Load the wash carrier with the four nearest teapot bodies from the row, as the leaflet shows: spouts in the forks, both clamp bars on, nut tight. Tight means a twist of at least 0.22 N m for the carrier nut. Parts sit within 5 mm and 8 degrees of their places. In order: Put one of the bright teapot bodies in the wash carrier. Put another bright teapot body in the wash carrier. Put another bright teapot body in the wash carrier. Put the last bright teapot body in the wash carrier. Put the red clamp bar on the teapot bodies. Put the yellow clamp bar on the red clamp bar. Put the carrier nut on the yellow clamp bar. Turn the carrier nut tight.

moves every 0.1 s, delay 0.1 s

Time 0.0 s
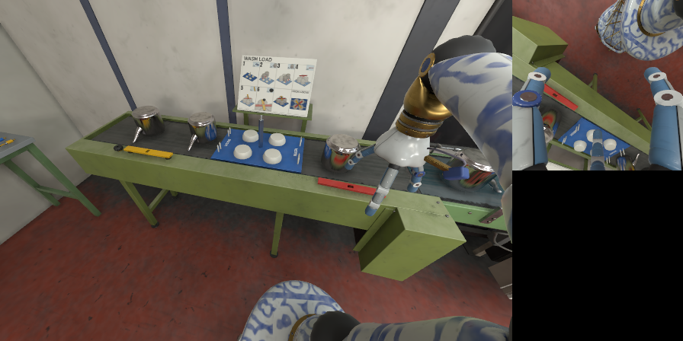C542 R569578326500600500400500506142t500418647i571541647m429541647e548531250

hold
R500498500
R500491500e500491500
R500483500e500482500
R500477500e500478500
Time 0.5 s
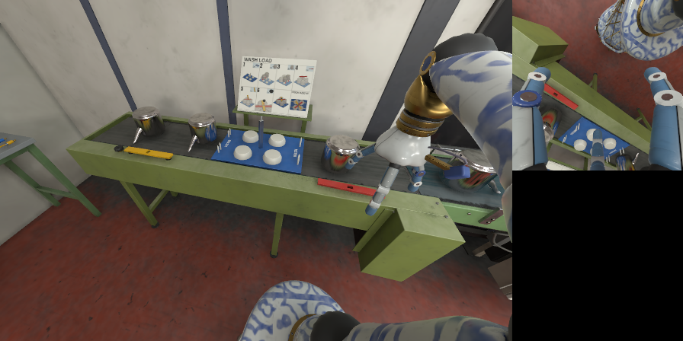C542 R569577326500600500400500506142t500418647i571541647m429541647e548532250

R500473500e499479501
R500476500e500479501
R500479500e500479500
R500479500e500479500
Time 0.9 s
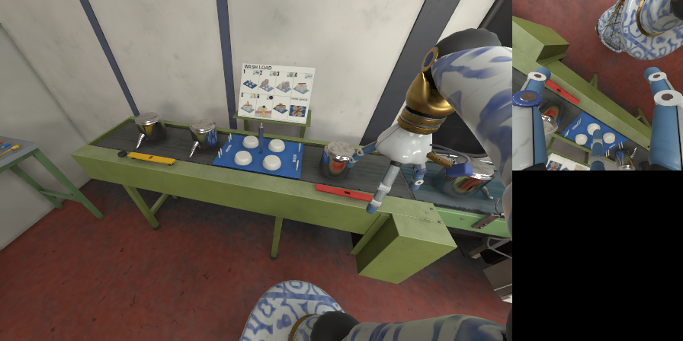C542 R569576326500600500400500506142t500418647i571541647m429541647e548532250

R500479500e500479500
R500481500e500479500
R500486500e501480499
R500493500e501488499
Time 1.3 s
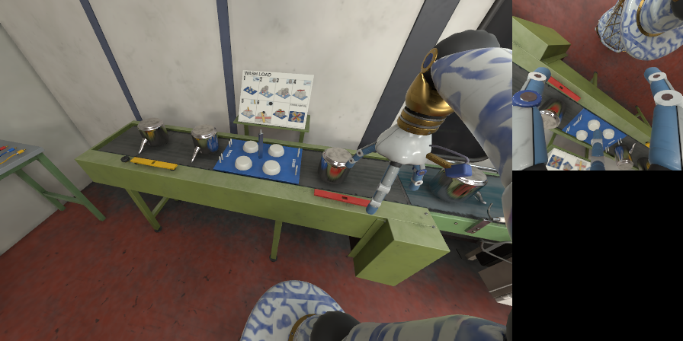C542 R569577326500600500400500506142t500418647i571541647m429541647e547532250

hold
hold
hold
hold
B501501500
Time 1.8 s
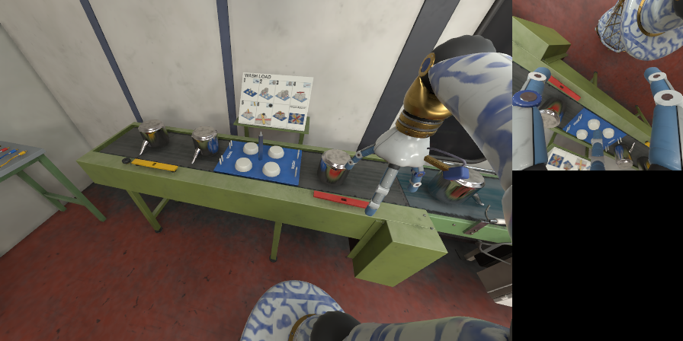C542 R569578326500600500400500506142t500418647i571541647m429541647e548531250

B503505499
B507511497
B512517496
B517523495
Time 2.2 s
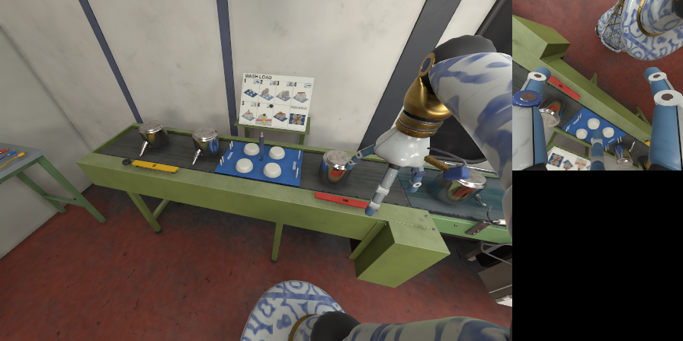C542 R569578326500600500400500506142t500418647i571541647m429541647e548531249

B521529494
B524535493
B527540491
B531544490
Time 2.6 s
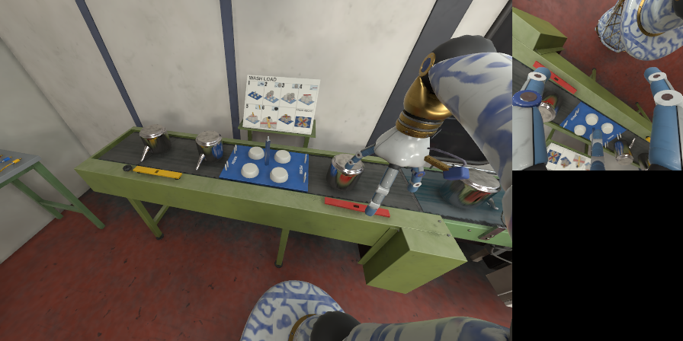C542 R569578326500600500400500506142t500418647i571541647m429541647e550531248

B534548489
B537551489
B538554489
B540557488
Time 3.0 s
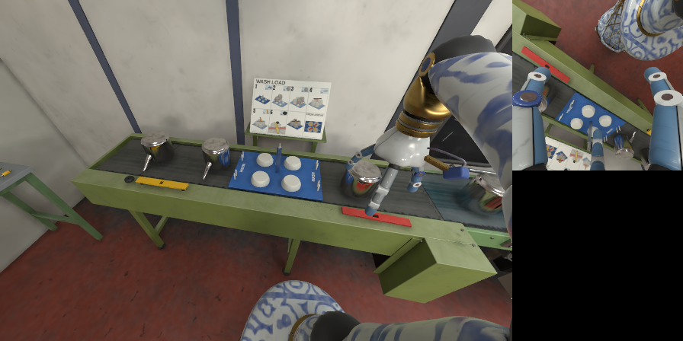C542 R569578326500600500400500506142t500418647i571541647m429541647e550531248

B541558487
B542559487
B542559487
B542559487
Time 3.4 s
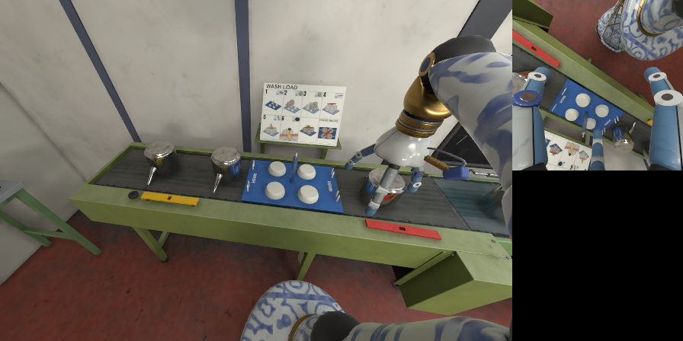C542 R569578326500600500400500506142t500418647i571541647m429541647e551531247

B541557487
B539555488
B537554488
B536551489
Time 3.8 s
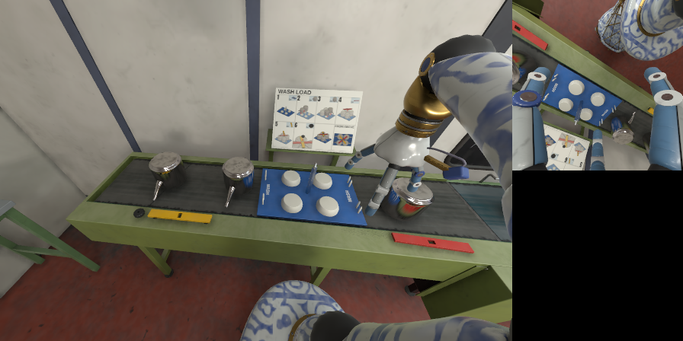C542 R569578326500600500400500506142t500418647i571541647m429541647e550531248

B533546490
B530542491
B527538491
B523533493
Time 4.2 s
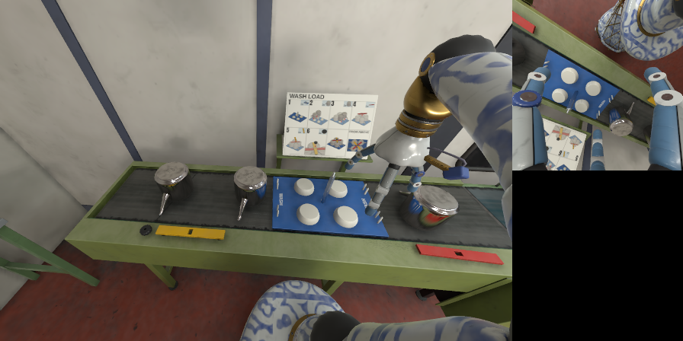C542 R569578326500600500400500506142t500418647i571541647m429541647e550531248

B519528494
B515522495
B511515497
B506509498
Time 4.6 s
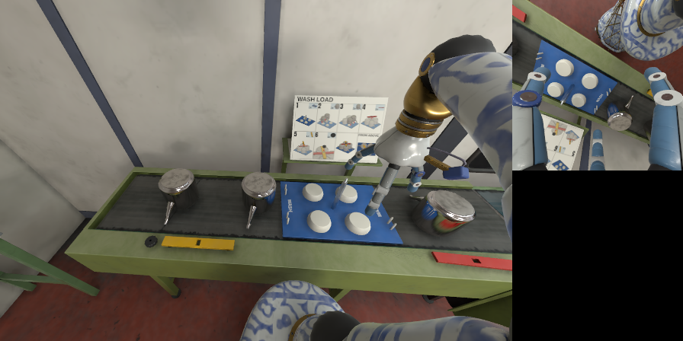C542 R569578326500600500400500506142t500418647i571541647m429541647e549531249

hold
hold
hold
hold
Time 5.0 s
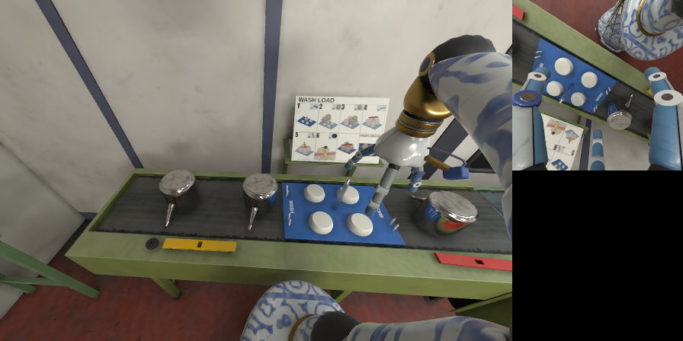C542 R569578326500600500400500506142t500418647i571541647m429541647e548531250

hold
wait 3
Rt500499500
Rt500494497i506503497m494503497
Rt500484490i514508491m486508491
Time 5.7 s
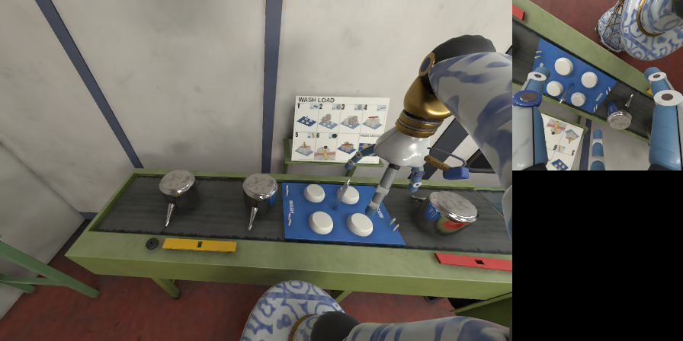C542 R569578326500600500400500506142t500417647i571541647m429541647e548531250

Rt500477484i521512485m479512485
Rt500478484i520511485m480511485
Rt500488489
hold
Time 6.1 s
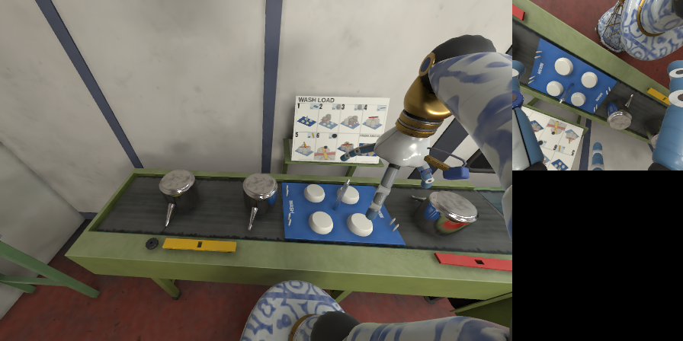C542 R569578326500600500400500506142t500393630i592553632m408553632e548531250

hold
hold
R497502503i500501499m500501499
R492505506500499500500
R485511513500498500500
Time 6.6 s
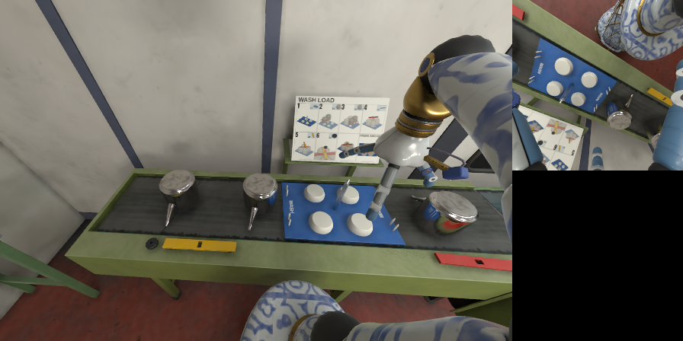C542 R569578327500600500400500506142t500392627i596555629m404555629e548531250

R479515519500497500500
R473520525500497500500
R468524529501496500500t500500501i499499501m501499501
R465525531501496500500
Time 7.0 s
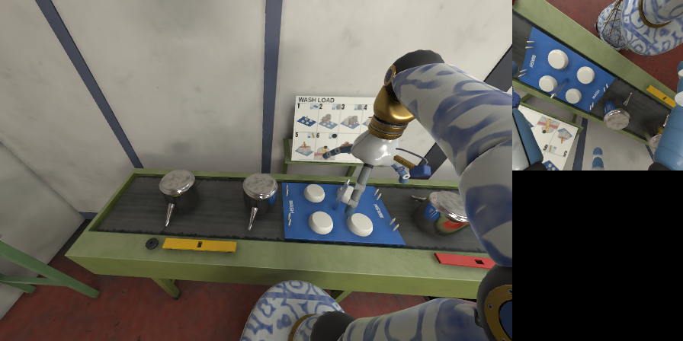C542 R560584334500600499400500502142t500392627i595555629m405555629e545530255

R464525531501496500500t500503502i497498502m503498502
R464526531501496501500i497498503m503498503
R465526531501496501500t500509505i488493509m512493509
R465526532501496500500t500503503i497498502m503498502
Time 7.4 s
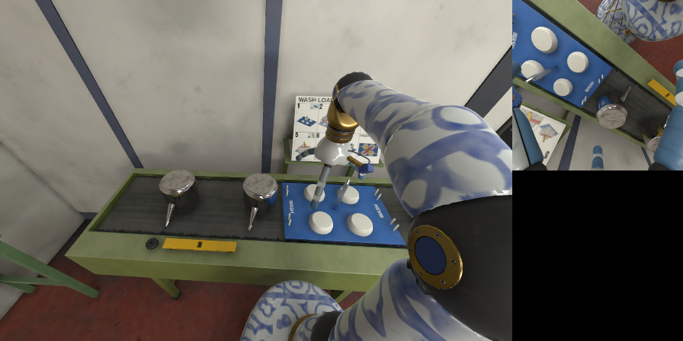C542 R545596348500600499400500496142t500394629i593553631m407553631e539530267

R464526532501496500500t500504503i495497504m505497504
R464526532501495501500t500511507i485492509m515492509
R464525532501495501500t500502502i498499501m502499501
R464525532501496501500t500498499i498499500m502499500
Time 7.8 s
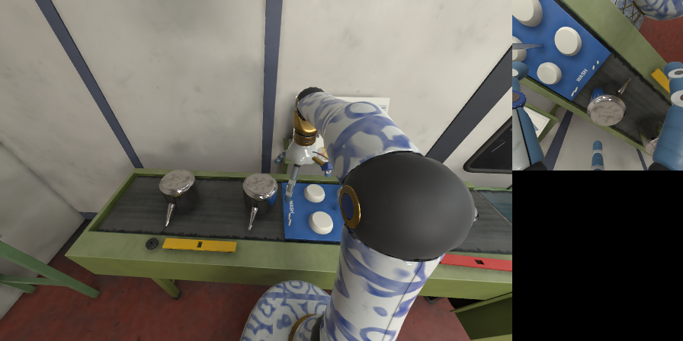C542 R530607361500600499401500490142t500401634i584549637m416549637e531533281

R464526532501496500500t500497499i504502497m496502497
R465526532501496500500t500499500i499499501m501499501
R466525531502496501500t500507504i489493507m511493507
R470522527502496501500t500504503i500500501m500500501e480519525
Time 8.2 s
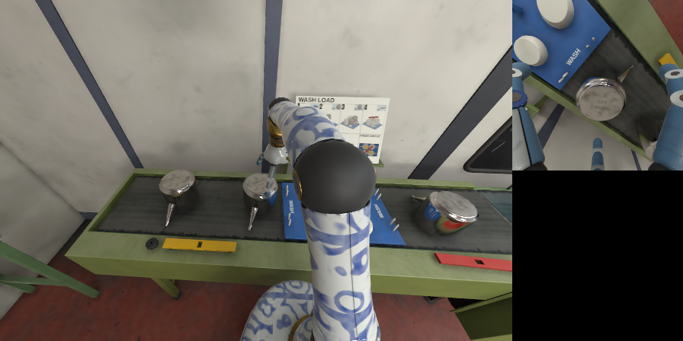C542 R515618375501600499401500483142t500401635i582548638m418548638e522540296

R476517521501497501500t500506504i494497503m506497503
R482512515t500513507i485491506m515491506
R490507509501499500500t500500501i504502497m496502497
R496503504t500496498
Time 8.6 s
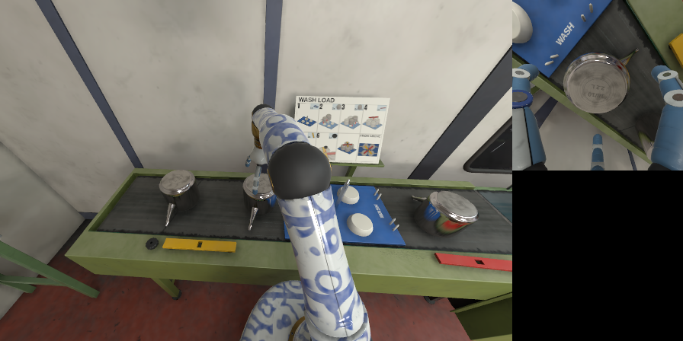C542 R504626384500600499402500479142t500409640i574542643m426543643e515548306

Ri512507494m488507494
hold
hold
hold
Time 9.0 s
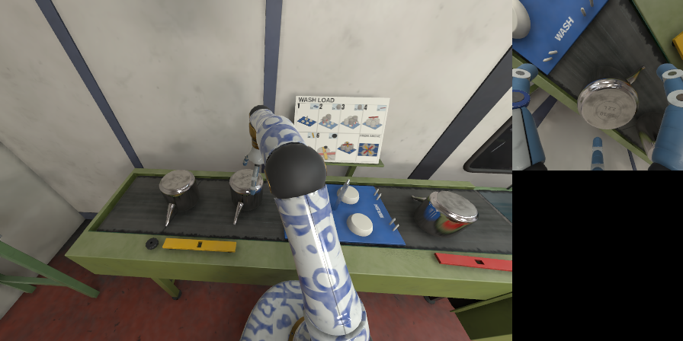C542 R503627385500600500402500479142t500405639i582547639m418547639e514548307

R496499502
R491499504
R484500507500501500500
R478500510500502501500
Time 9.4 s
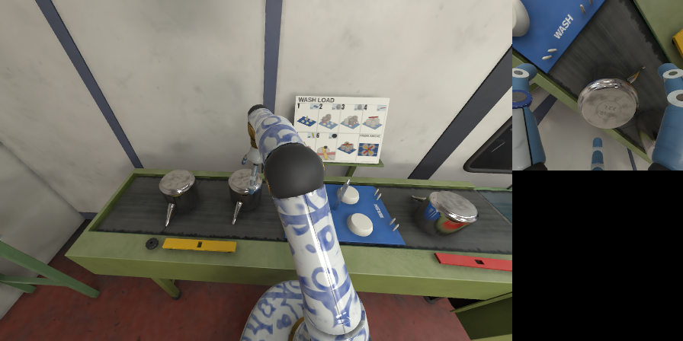C542 R501627386500600500402500479142t500405638i582547639m418547639e514549307

R475500512500503501500
R475500512
R481500509501501500500
R489500505501501500500
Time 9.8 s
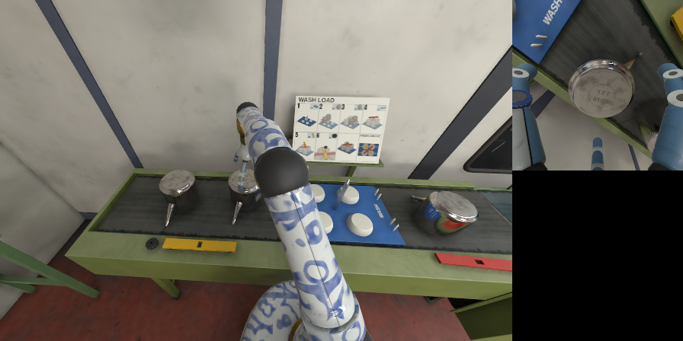C542 R491627391500600499402499482142t500405638i582547639m418547639e509555313

R495499502
hold
hold
hold
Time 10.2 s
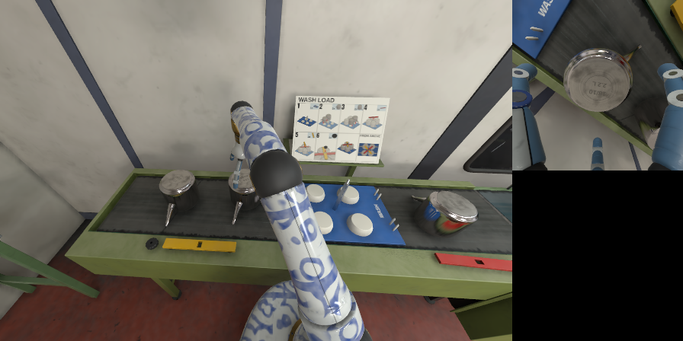C542 R488627393500600500401500483142t500405638i582547639m418547639e508557314

R500505500t500501501i497498502m503498502
R498511501t500507504i489494506m511494506
R498519501t500504503i495497503m505497503
R499526501t500504503i497499503m503499503
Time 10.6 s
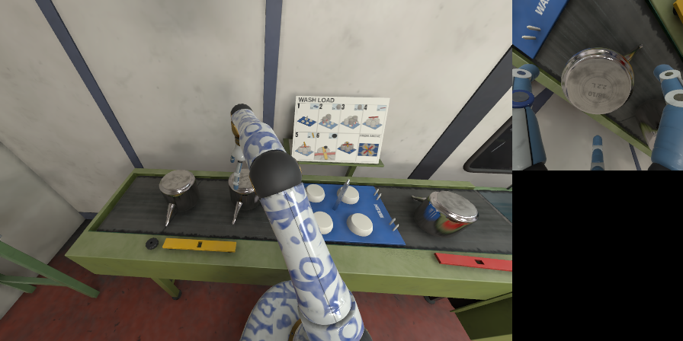C542 R487630393500600500401500483142t500409641i577544642m423544642e508558314

R499529500500499500500t500502502
R500527500t500506502i493496503m507496503
R500521500t500519506i475485508m525485508
R501514500t500500501i501500499m499500499
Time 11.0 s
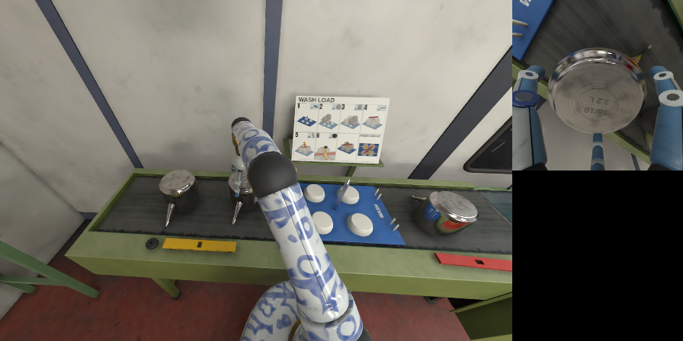C542 R487642393500600500402500482142t500414644i573542645m427542645e507560316

R501507500t500495498i507504497
Rt500492497i508506496m490506496
R500500500t500497498i504503498m495503498
Rt500506503i499500501m501500501
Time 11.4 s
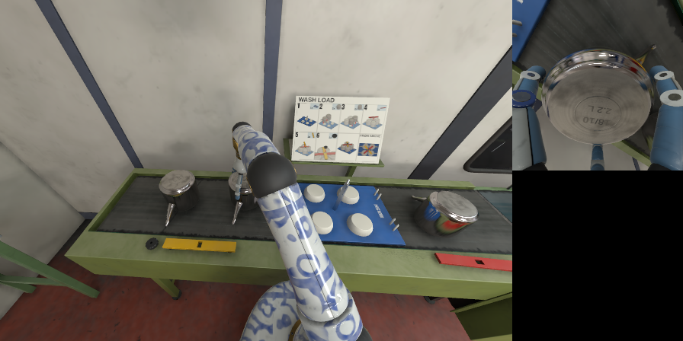C542 R487645393500600500402500482142t500412643i576544643m424544643e506561316

Rt500512504i493496504m507496504
Rt500511503i490494504m512493504
Rt500508501i490494502m511494502
Rt500493498i502501499m505497500
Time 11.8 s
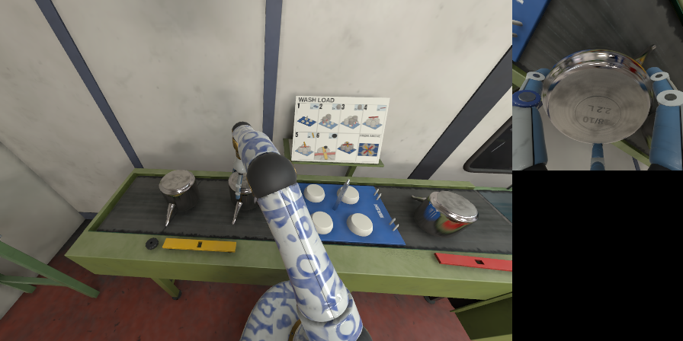C542 R487645393500600500402500482142t500421646i571541646m431540646e506561316

Rt500504502i484491505m514492505
Rt500519505i466481507m531482507
Rt500532506i450472503m547473503
Rm548474501
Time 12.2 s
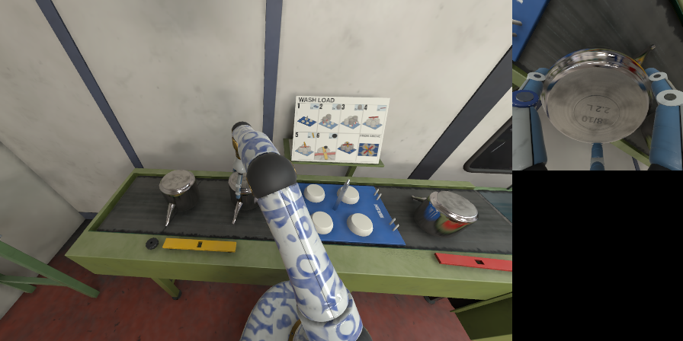C542 R487645393500600500402500482141t500421646i568539647m433537647e506561317

Rm548474501
Ri453474502
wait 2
R501495500500501500500
R501489501500502500500
R501479501500506501500e499497497
R503471500500510501500
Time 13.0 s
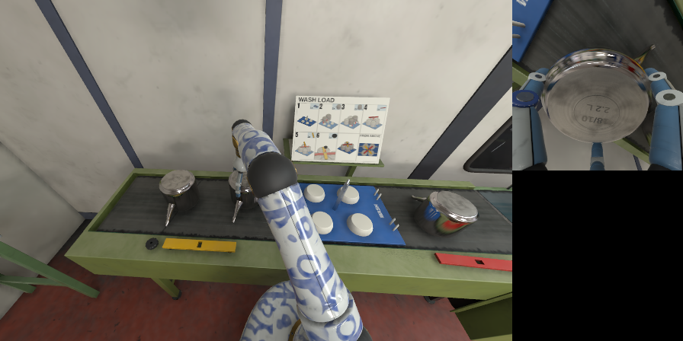C542 R487642393500600500401500485140t500421647i568538647m433537647e507560316

R508462500500513500500
R516457501500516500500
R525460502500517500500
R532466502499517500500
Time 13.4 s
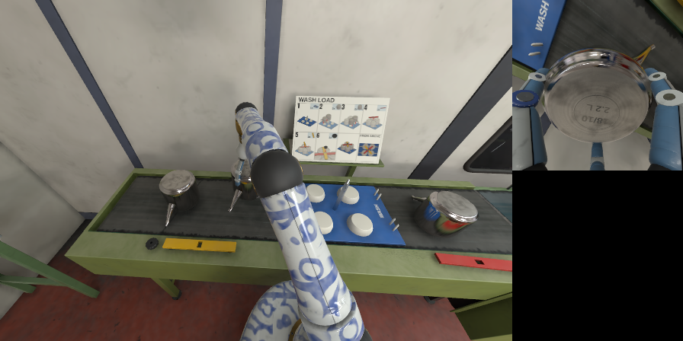C542 R492626394499600500400499506140t500421647i568538647m433537647e508557314

R540475503499518500500
R547483503500518500500
R550490503500518500500i452475502m547475502
R551496503500518500500
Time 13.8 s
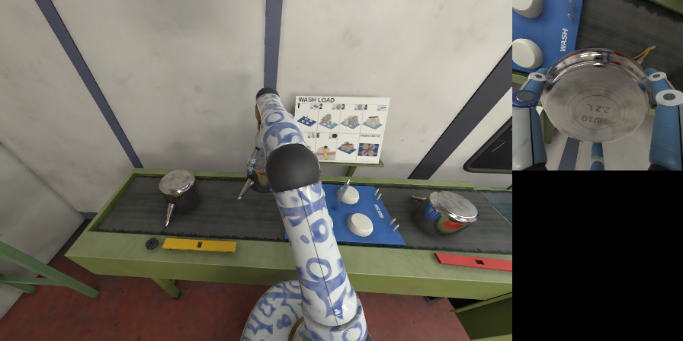C542 R510617395499600500405499532140t500421647i568538647m433537647e515554313

R550501504500518500500e512500504
R550505503500518499500
R549508503500518499500
R550509503500519500500
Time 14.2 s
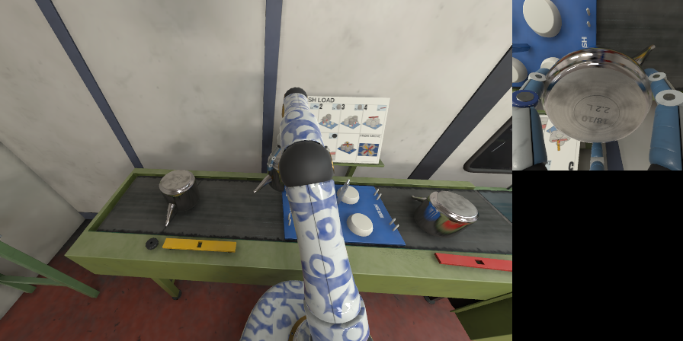C542 R532618396499600500418499557140t500421647i568539647m433537647e521553315

R550512503500519500500
R548513503500518500500
R545513503500517499500
R543513503500516499500
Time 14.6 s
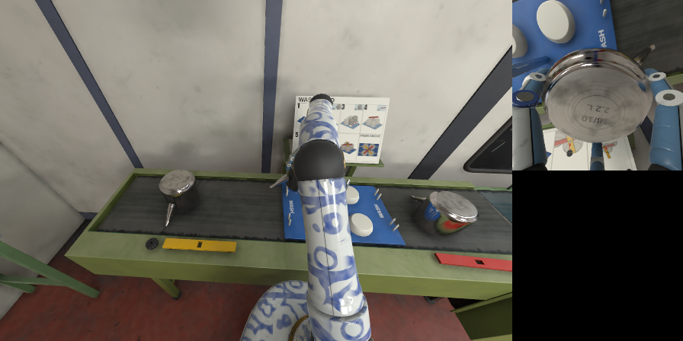C542 R553624398499600500437499577140t500421647i568539647m433537647e529555319

R536512503500514500500
R528509502500511500500
R518505501501507500500t499530505i453476502m547476502
R511502500501504500500
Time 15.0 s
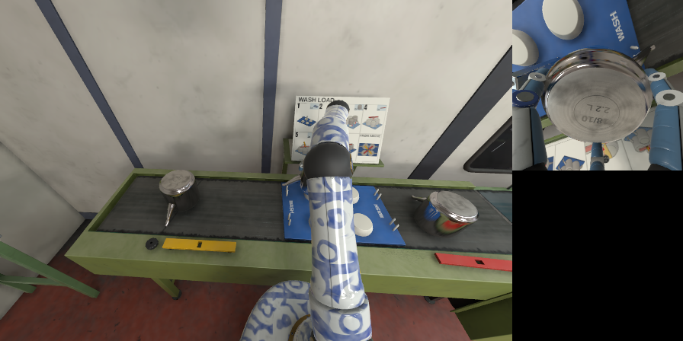C542 R567630399499600500453500588140t500421647i568539647m433537647e536560324

R505500500
Rt499530505
Rt499530505
Rt499530505
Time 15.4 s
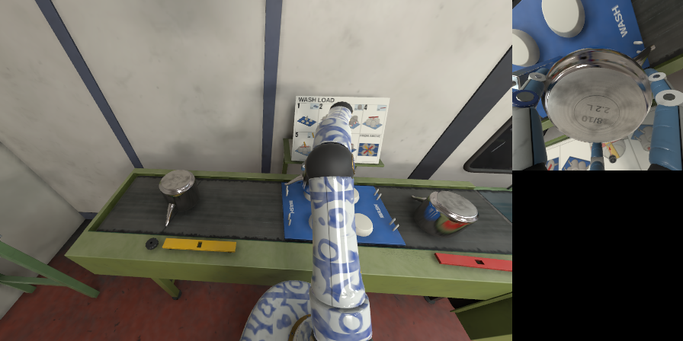C542 R569630399499600500455499589140t500421647i568539647m433537647e537561324

Rt499530505
Rt499530505
R501501499t499530505
R501505498500500499500t498530505
R501509498t498530505e495502502
R500514499t498530505
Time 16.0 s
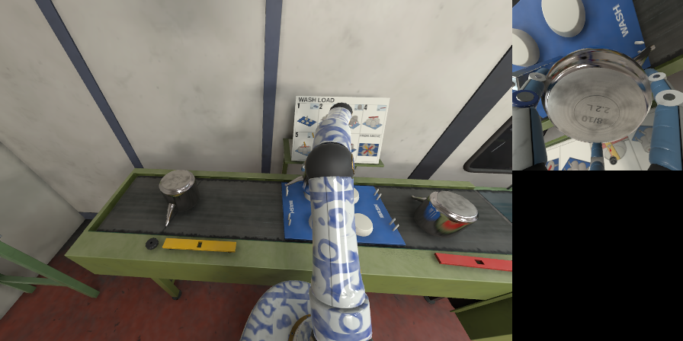C542 R569632399500600500454500589140t500421647i567539647m433537647e537561324

R500517500t498530505m548477502
R500517499t498530505
R500513499t498530505
R500510499t498530505
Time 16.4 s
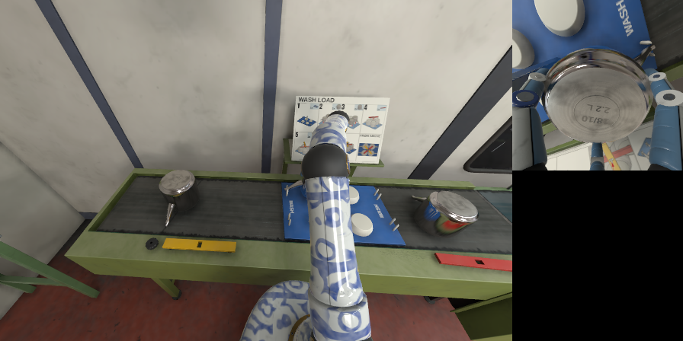C542 R570639398500600500455500589140t500421647i568539647m433538647e535562326

R500506500t498530505
R500502500t498530505
Rt498530505
Rt498530505
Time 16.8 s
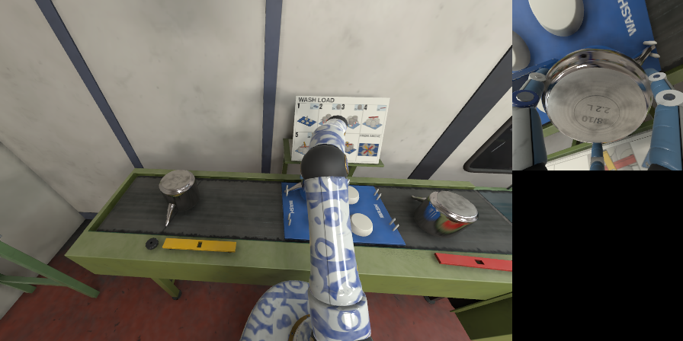C542 R570642399500600500455500589140t500421647i568539647m433538647e535563326

Rt498530504
R500501500t499515504i476488505m524488505
Rt500499500i500500501m500500501
Ri501500500m499500500
Rt500499500i501500500
Rt500499501i500500501m500500501
Rt500498500i501501500m499501500
Rt500495498i504503498m496503498
Rt500496497i504503497m496503497
Rt500497498i503502498m497503498
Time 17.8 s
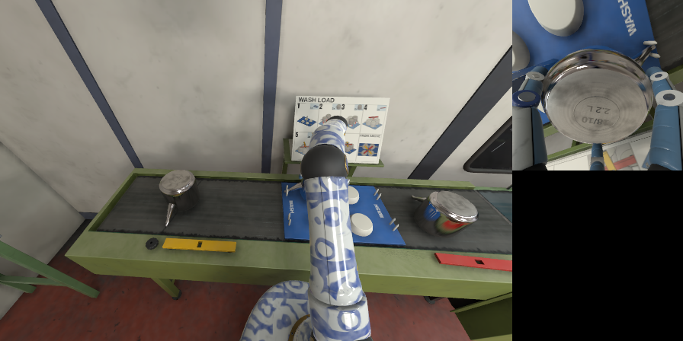C542 R570642399500600500454500589142t500415645i573542645m427541646e535563326

Rt500500499
Rt500501500
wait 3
R500497500
R500493500
R500486499
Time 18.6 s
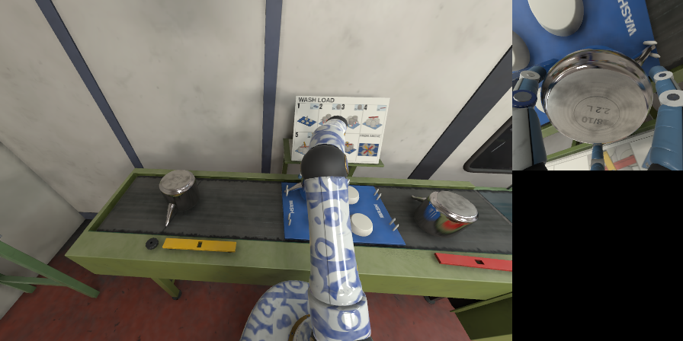C542 R570642399500600500454500589142t500414644i575543644m425544644e535563326

R500477499
R498471500
R497469500
R493474500
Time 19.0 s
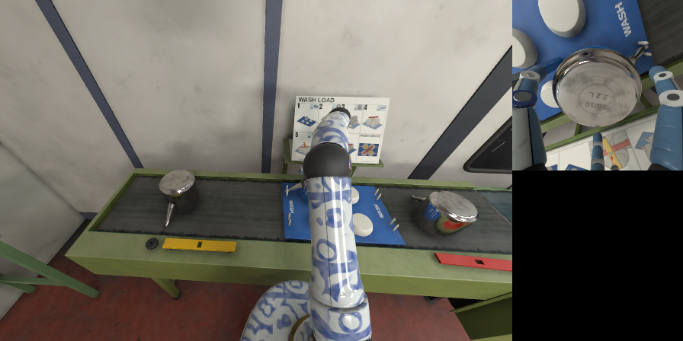C542 R569633399500600501454499589142t500414644i575543644m425544644e536561325

R487482501
R481492502
R477500501
R479504501
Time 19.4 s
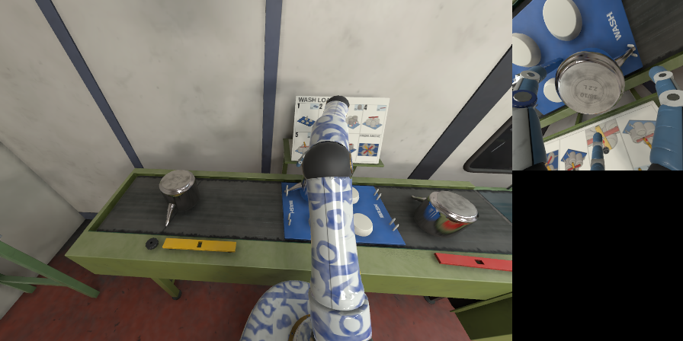C542 R564625399500600501454500589142t500414644i575543644m425544644e534559323

R484504501500500501500e490501500
R491503501
hold
hold
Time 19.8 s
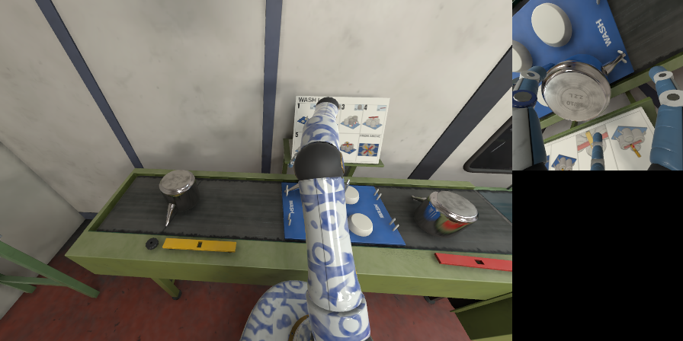C542 R557627399499600500455499589142t500414644i575543644m425544644e530559322

hold
B500502500
B500508500
B500517500
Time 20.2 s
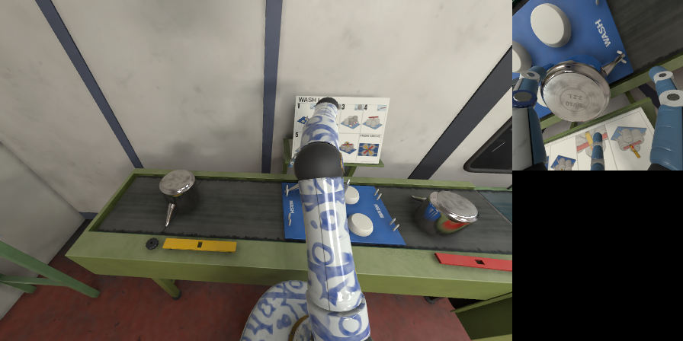C542 R557627399499600500455499589142t500414644i575543644m425544644e530559323

B500526500
B501533500
B501540501
B500545501
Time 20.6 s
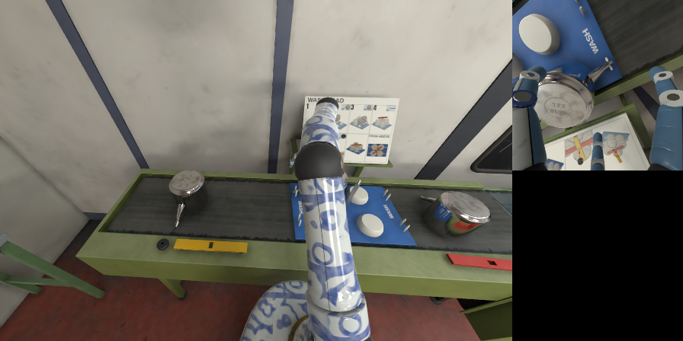C542 R557627399499600500455499589142t500414644i575543644m425544644e532559322

B500548500
B500551500
B501552500
B501550501
